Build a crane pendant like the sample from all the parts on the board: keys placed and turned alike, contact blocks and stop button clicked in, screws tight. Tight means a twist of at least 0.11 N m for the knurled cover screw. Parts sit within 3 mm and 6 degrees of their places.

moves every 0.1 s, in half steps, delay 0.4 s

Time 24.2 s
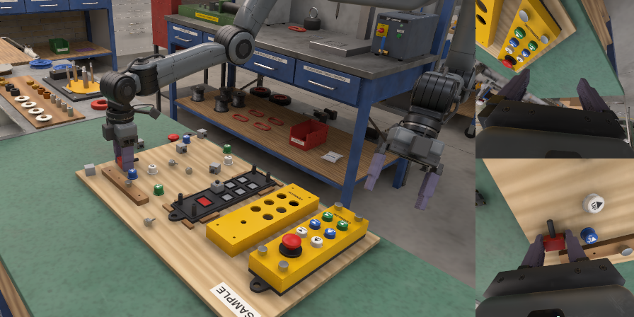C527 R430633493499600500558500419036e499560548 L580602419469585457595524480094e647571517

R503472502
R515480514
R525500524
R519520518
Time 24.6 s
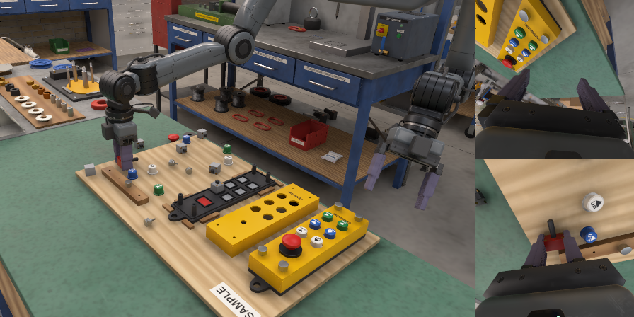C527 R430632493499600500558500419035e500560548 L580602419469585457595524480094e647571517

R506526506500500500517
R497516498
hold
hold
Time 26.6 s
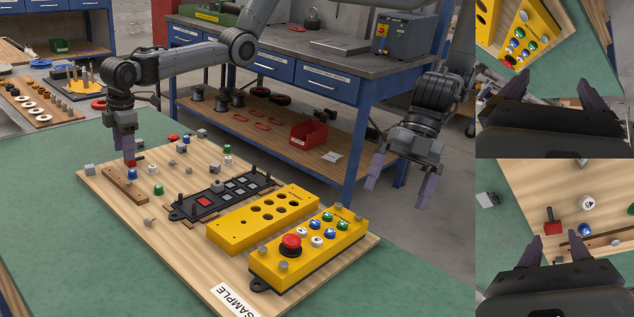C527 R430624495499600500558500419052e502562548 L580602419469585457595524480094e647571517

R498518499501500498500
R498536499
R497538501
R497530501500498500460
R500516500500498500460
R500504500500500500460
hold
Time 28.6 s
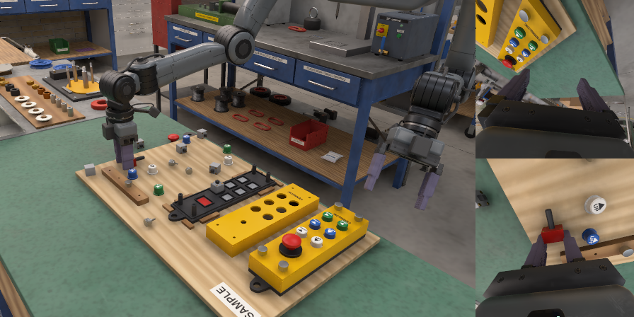C527 R430633495500600500559500419035e500560548 L580602419469585457595524480094e647571517

Le529498471
L500500500500500500462e528496468
L492498505498512496500e522498471
L483496513493528489500e509500477
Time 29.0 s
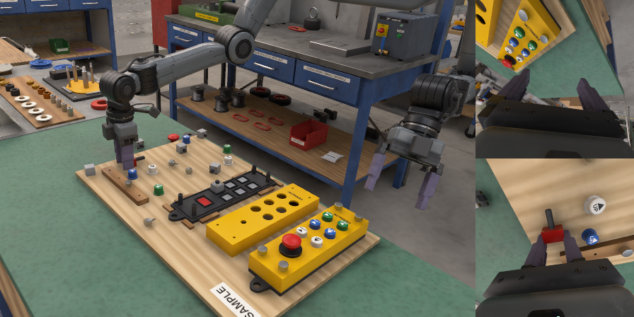C527 R430633494500600500559500419035e500560548 L580602419469585457595524480094e654571512

Re495498504 L483498513493528489500e500502488
Re486494508 Le495500497
Re479490508 L499500502
Re475488506
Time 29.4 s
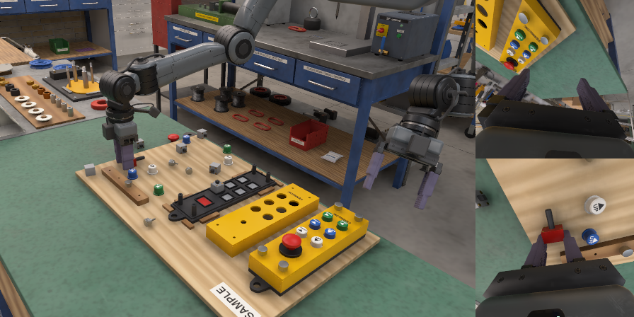C527 R430633494500600500559500419035e500560548 L579602419469585457594521473094e661570504

Re474486505 L500500500501500498500
R501500498e472482504
Re469480505 L500500500500500500500
Re467478504
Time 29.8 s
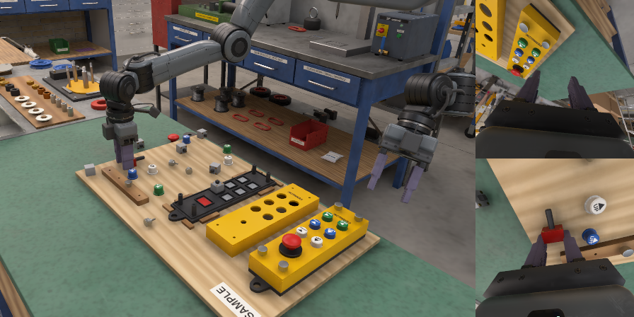C527 R430633495500600501559501419035e497559549 L578602421468585458592517464056e661570502

Re467476504
R500482500e477482503 L488496509495520492500
R500456500e494494499 L471492522486552480500
R516454489494506510500e522522513 L462490529482566475500
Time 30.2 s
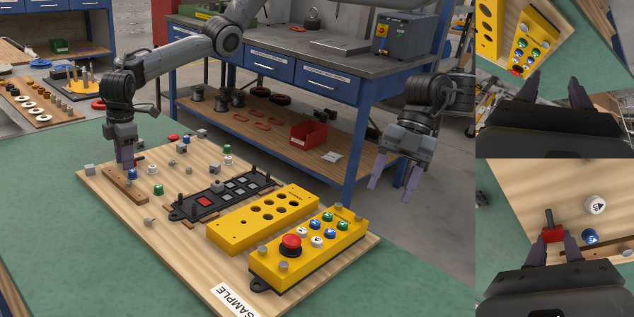C527 R430633494500600501559501419035e489554551 L578602421468585458592516464056e660570502

R544468473486516524500e549548547 L463492527483564478500
R568480464478522533500e551552579 L468494527484562484500
R580478455473526538500e541538603 L465492528482562494500e482504492
R588474445466526538500e521518610 L457490530482566503500e506498474
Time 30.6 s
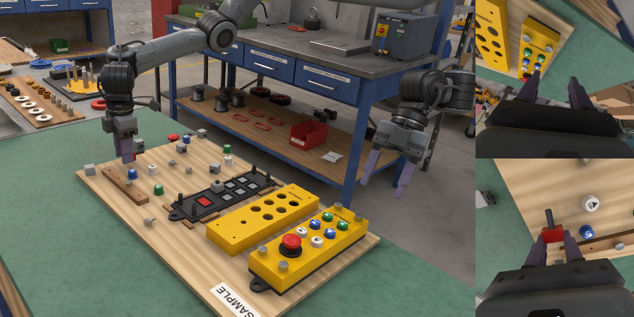C527 R430626494498600499558501419035e486552551 L573601424466586461581505441056e660570500

R606474439457524518500e520510588 L458488528479568508500e529490463
R617474439452520495500e534514560 L457488530474568513500e541486466
R618472437449518472500e568530526 L456488535470568515500e543486474
R618472437446516454500e602542500 L456488535465566519500e536486482
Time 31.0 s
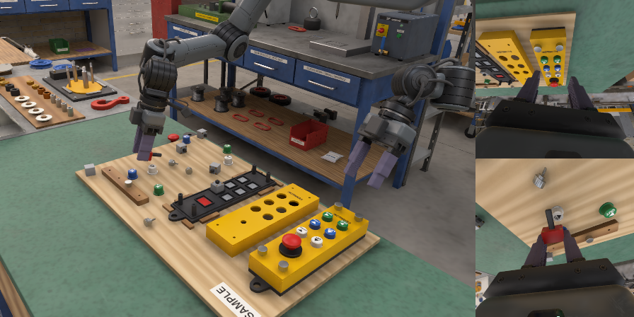C527 R444620485471595486542499409035e496562567 L565599430456584467543488411056e655572497

R620470438446512445500e612538483 L457486530462562522500e531488491
R618470442450510443500e604526478 L457484530458558524500e525490494
R616468441454510440500e592518473 L456482532453556528500e520492498
R616466441455508439500 L457484530450550529500
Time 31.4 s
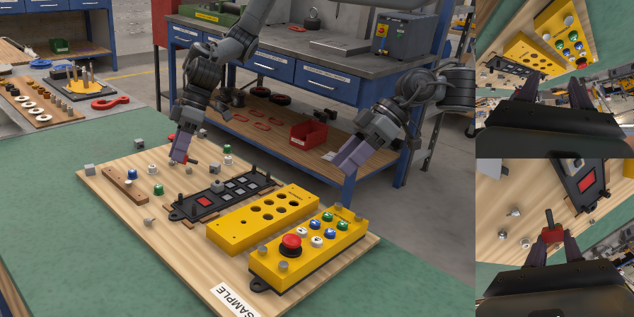C527 R470615472475587457525463411035e505566580 L555596437435573480494469405056e663569490

R615466443457504440500 L455494522458538524500
R608468447462502443500 L450506514471524518500
R572484452474500461500 L449512507485512510500
R536504459489500484500 L455516501
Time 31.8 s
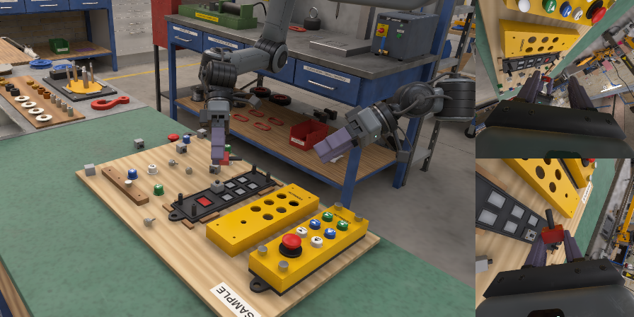C527 R497607458506569428492428431035e528573575 L546593445416554492466436431056e668567488

R511508474 L470512499
hold
R502502501
hold
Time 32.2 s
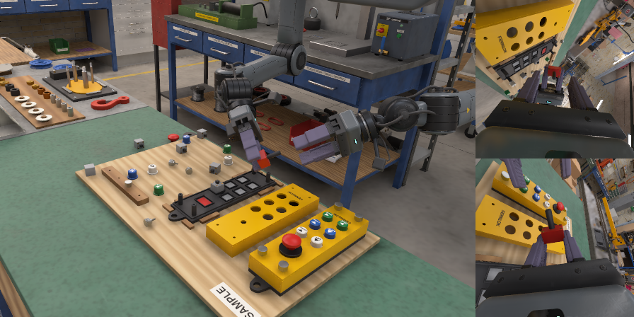C527 R516603447525544414464422450035e542573569 L535594447410544497463421451056e664568487

hold
hold
hold
L485506498502500501500
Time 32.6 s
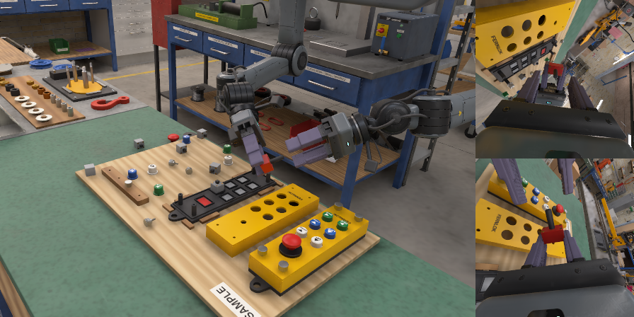C527 R517604445525544414464421450035e542573567 L533595447410544497464421450056e661569486

L468512495
L455518497
L456520500
L465518500
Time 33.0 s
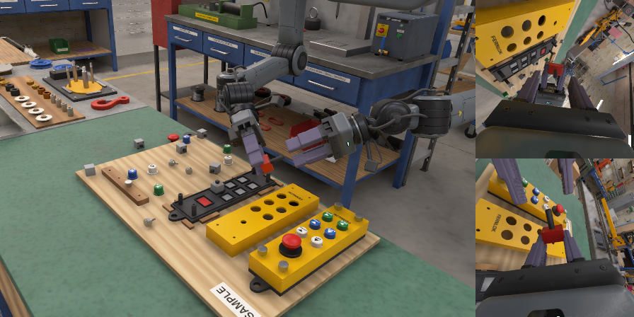C527 R517604445525544414464421450035e542573567 L532595447410544497464421450056e661569486

R500500500 L473514498500500500460
L487508499500500500460
L496502500500500500460
hold
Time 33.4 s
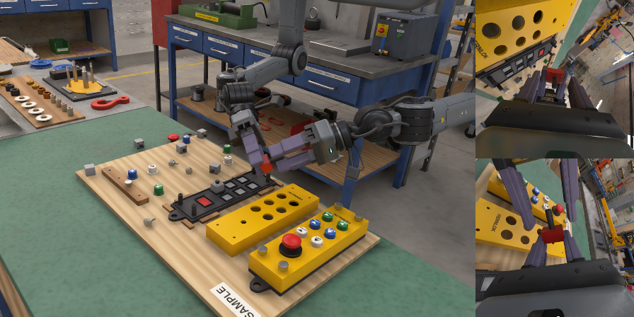C527 R517604445524544414464421450035e542573567 L523599447410543497464421450056e653571485

hold
L500498500500500500460
L502498501500500500490
L502500501500500500490
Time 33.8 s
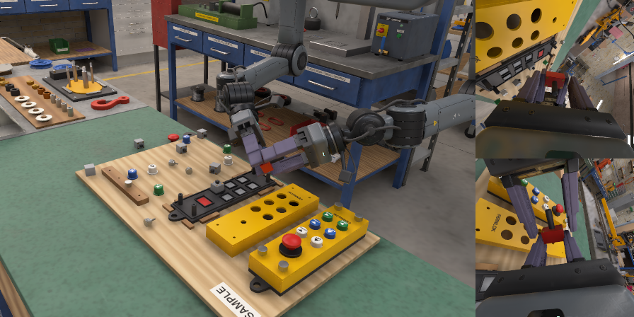C527 R517604445525544414464421450035e542573567 L520601446410543497464421450043e650571484

R500502500500500500515 L500500500500500500490
hold
R498500499
hold
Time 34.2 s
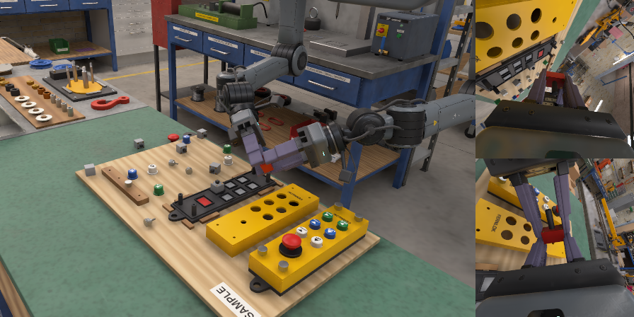C527 R517604445525544414464421450035e542573567 L520601446410543497464421450035e650571484

hold
hold
R500498504 L504500500
R494486526 L516492500
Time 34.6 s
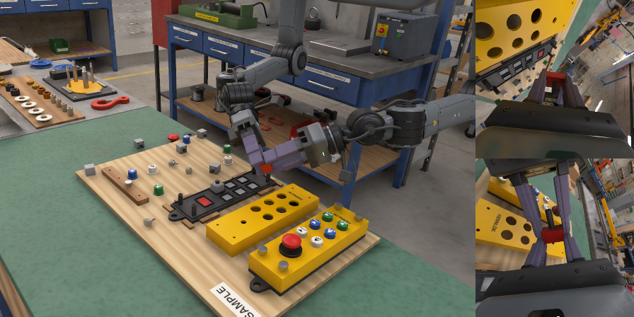C527 R517604445525544414464421450042e542573567 L520601446410543497464421450035e650571484

R484480546503500502500 L532490498500500496500
R466496545528506516500 L550504478494496471500e520492482
R446514533551512532500 L563522452487490443500e506490459
R432518525558516544500 L573526432477486428500e494488443
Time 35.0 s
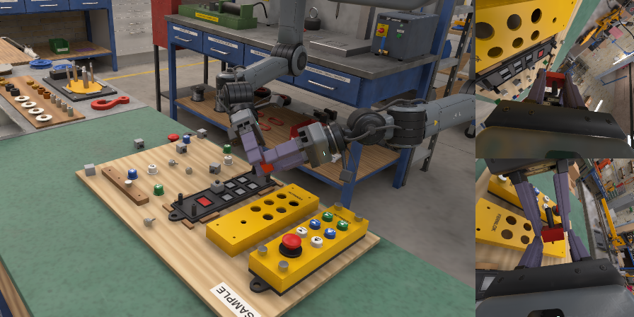C527 R517603446525544414464421450050e542573567 L521600446410543497464421450035e650571484

R431518527557518550500e435498508 L578524427471482427500e486488445
R448514525546514541500e413494518 L566518444473484444500
R464510521529510529500e413488518 L545512464477488463500
R479504511513506517500e443490513 L524506479486494480500
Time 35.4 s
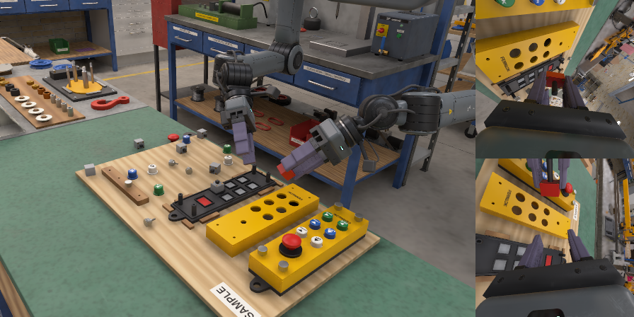C527 R507603455510567427473431433050e539573571 L533603440426566489445431453035e654570480

Re479496504 L509502493495498492500
R502502501502500501500
hold
B500500499
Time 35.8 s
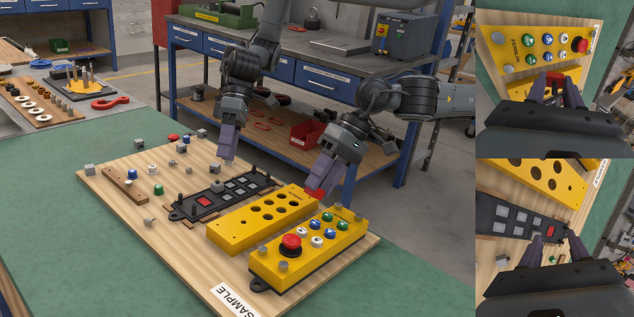C527 R497606460483585449482447417050e523572574 L545606429456584468427446457035e653567471

B500499490
B499497474
B499494458
B499492446
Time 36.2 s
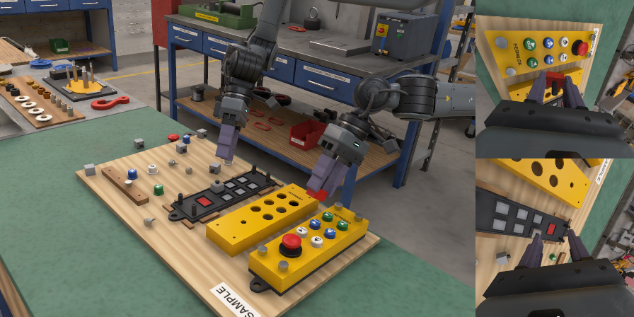C527 R497606460482585450483447417050e521572574 L546606428458585467426447458035e653567469

B499492439
B499492438
B499492443
B499493454
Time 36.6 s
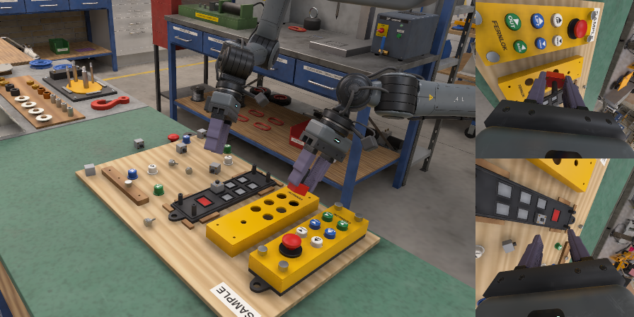C527 R488606471477585452475448419050e522572581 L534606435455585472423447465035e647567466

B500496469
B500499487
hold
hold
